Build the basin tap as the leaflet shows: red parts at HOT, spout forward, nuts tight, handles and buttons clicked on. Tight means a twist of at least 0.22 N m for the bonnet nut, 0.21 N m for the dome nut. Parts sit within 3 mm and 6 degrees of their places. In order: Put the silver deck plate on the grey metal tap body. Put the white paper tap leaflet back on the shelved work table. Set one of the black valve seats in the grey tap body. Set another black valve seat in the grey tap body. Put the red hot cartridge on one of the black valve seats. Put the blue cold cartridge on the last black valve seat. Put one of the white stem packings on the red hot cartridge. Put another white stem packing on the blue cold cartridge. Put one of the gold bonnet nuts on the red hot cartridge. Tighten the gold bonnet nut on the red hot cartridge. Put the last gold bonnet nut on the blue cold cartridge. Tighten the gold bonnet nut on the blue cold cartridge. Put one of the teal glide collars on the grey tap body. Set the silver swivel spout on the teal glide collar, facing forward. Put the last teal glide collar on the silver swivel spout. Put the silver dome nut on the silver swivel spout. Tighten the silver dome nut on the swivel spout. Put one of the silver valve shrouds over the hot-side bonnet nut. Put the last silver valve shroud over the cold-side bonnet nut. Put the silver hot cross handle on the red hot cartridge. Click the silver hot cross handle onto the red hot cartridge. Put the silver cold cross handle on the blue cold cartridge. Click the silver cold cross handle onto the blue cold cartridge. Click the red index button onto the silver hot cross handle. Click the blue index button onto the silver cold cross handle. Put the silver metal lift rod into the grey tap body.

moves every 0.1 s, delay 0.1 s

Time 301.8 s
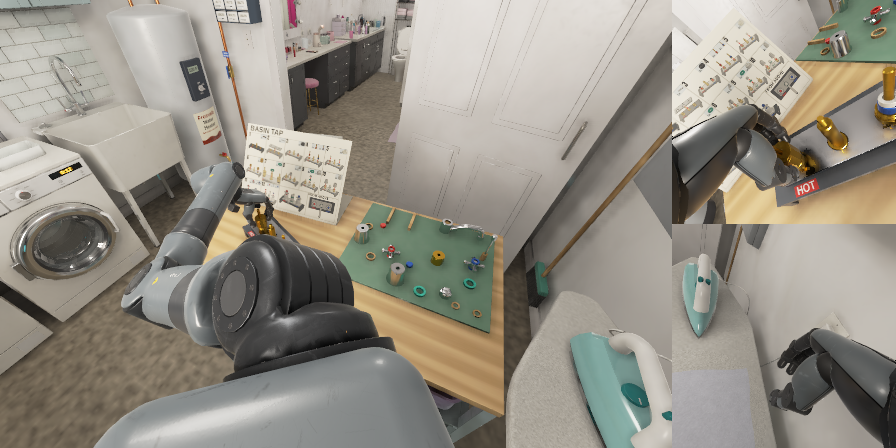C542 R630608201500600500592500540034t517521623i526572625m506572625r485572621e551601134 L436641416496600504441501419035t517479624i526428625m506427625r486458557e432589311 E577543

L503499502501445500500i501495500r500502506
L502499503501444500500i500499500m500499500r500502506e533535494
L501500503501443501500m500501500r500501505
L501500503500443501500i500501500r500500504
L501500502500443501500
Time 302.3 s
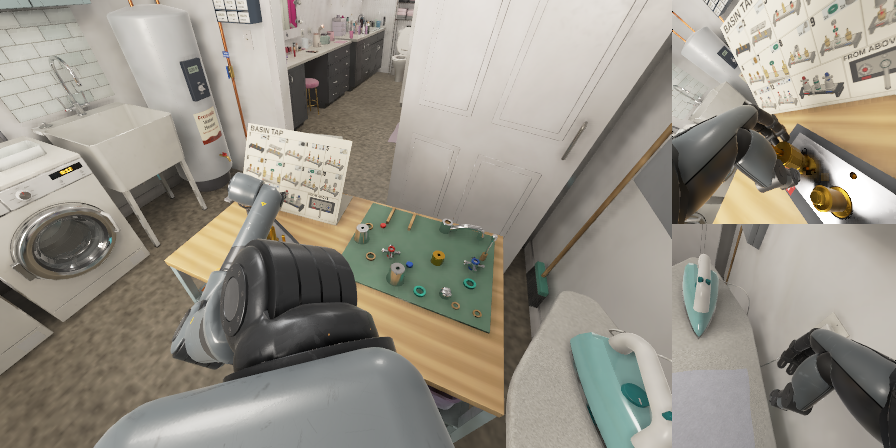C542 R630608201500600500592500540034t517521623i526572625m506572625r485572621e551601134 L436640416496600503530504405044t517483624i526423625m506423625r487460564e446608303 E577543

L500499502500445502500
L499499501500453502500
L499499501499463501500
L500500500499479501500
L500499500
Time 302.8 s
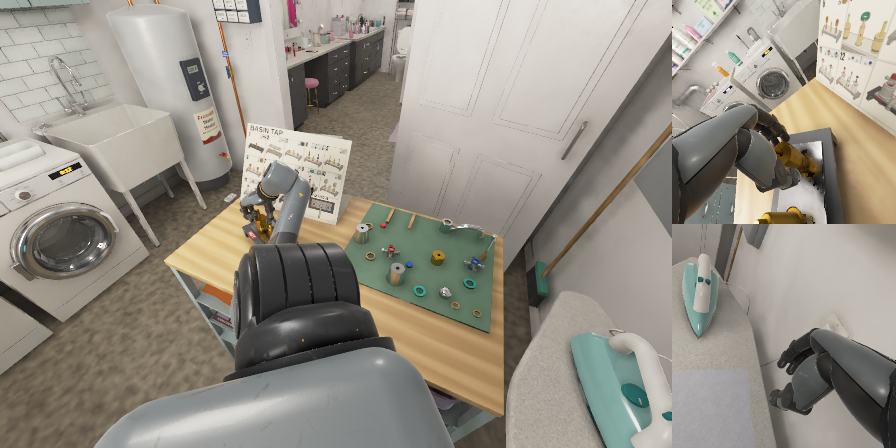C542 R630608200500600500592500540034t517521623i526572625m506572625r485572621e550601134 L435640417495600501595505469043t517483624i526423625m506423624r487460566e465612319 E577543

hold
hold
L500500500500499500500t500497500i500502500m500502500
Lt500495500i500505500m500505500
Lt500495500
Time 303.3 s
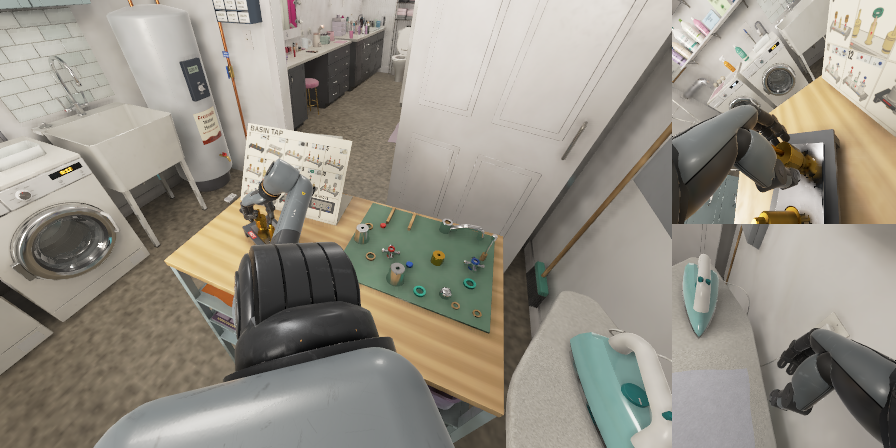C542 R630608200500600500592500540034t517521623i526572625m506572625r485572621e551601134 L435640417495600501596505472041t517482624i526424625m506424624r487460566e466611321 E577543

L500500500500499500500t500495500i500505500m500505500
Lt500495500i500505500m500505500
Lt500495500i500505500m500501500
Lt500499500i500501500
Lt501493498i500502499m500503499
Lt501488497i500505499m500507498r500500497
L500500500500503500500t501486497i499507499
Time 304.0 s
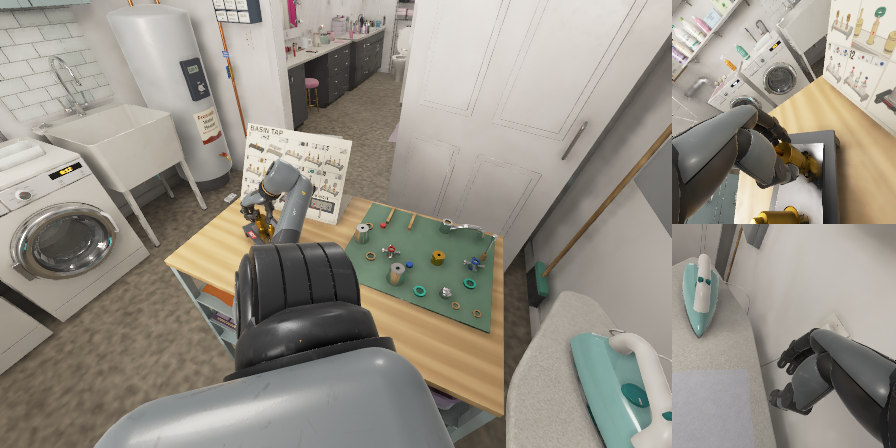C542 R630608200500600500592500540034t517521623i526572625m506572625r485572621e551601134 L435640417495600501596505473031t517477624i526430625m506428625r487460566e466611321 E577543

L500499500500514500500m500508498r500500497
L500500500500527500500t501486497r500500497
L500500499500541500500i499507498r500500497e470501468
L499500499500551500500t501485496
L499500499500556500500t501484496i499507498m500508497r500500497
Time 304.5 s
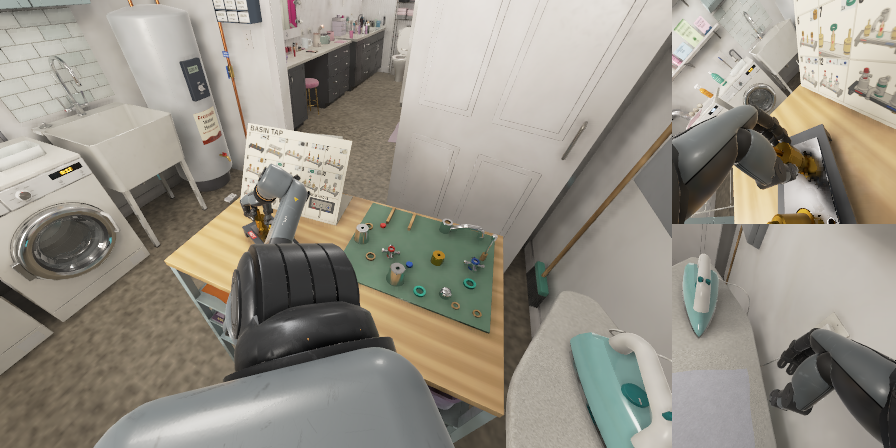C542 R630608200500600500592500540034t517521623i526572625m506572625r485572621e550601134 L435640417494600501584506446029t517476624i526431625m506430625r487460562e459612312 E577543

L499500498500557499500
L499500498500557499500r500499497
L499500499500556499500
L498500499500555499500
L498500499500554499500r500499499
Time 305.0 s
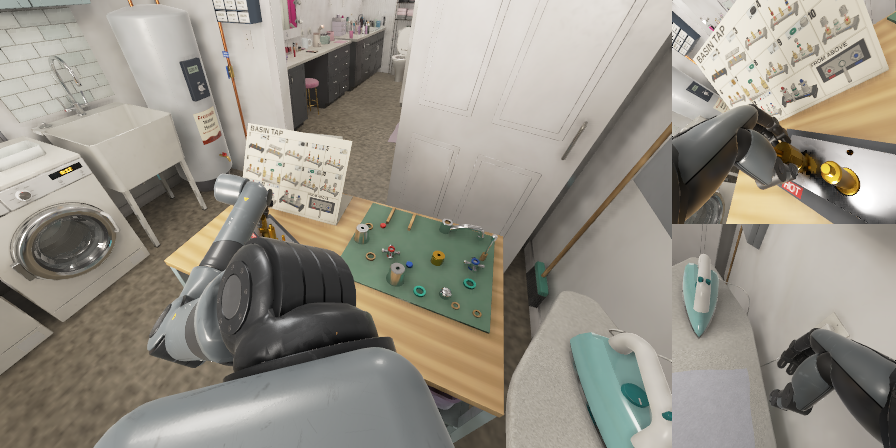C542 R630608201500600500592500540034t517521623i526572625m506572625r485572621e551601134 L436640416494600504486503401029t517476624i526431624m506430624r487459558e438601302 E577543

L498501499500554499500
L499500499499555499500
L500499500500547499500
L500500500500536499500
L500499500499521499500
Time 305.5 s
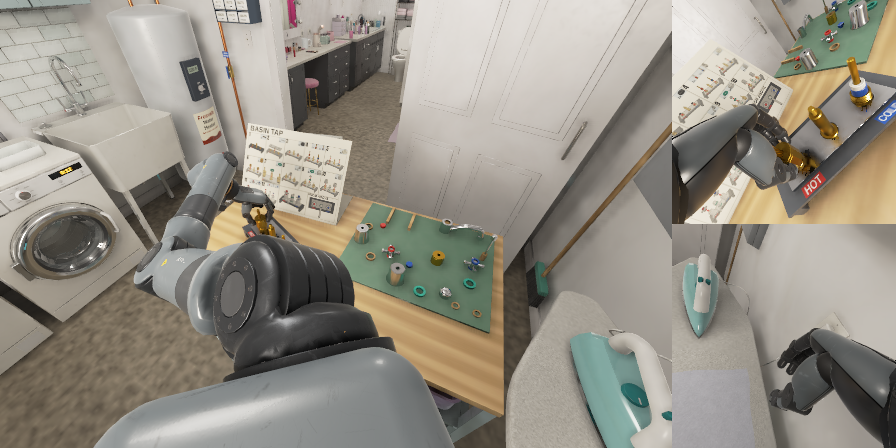C542 R630608200500600500592500540034t517521623i526572625m506572625r485572621e551601134 L435641416497600505411500455029t517475623i526431624m506430624r487458557e435585321 E577543

L500499500499508500500
hold
hold
Lt501488497i500506498m500507498r500499500
L501499499500497500500t500495499i500502499m500503499
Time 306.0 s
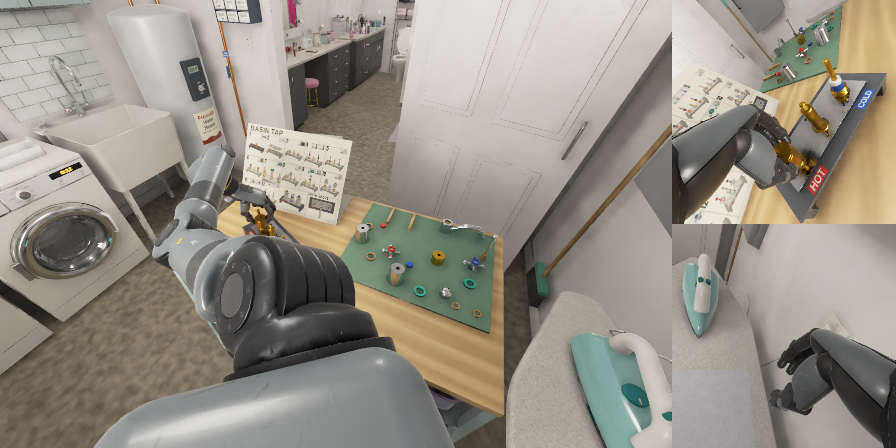C542 R630608200500600500592500540034t517521623i526572625m506572625r485572621e551601134 L435641416499600505404500473029t517475623i526431624m506430624r487458557e438581328 E577543

L501499499500487500500t500501500i500499500m500499500r500501500
L501500500500474500500t500501500r500501500
L500500500500460500500t501501500i500497501m500498500
L501501499500450500500t501501500i500497500m500497500e492528451
L502500499500446500500t501505500i500495500m500495500r500500501e505535456
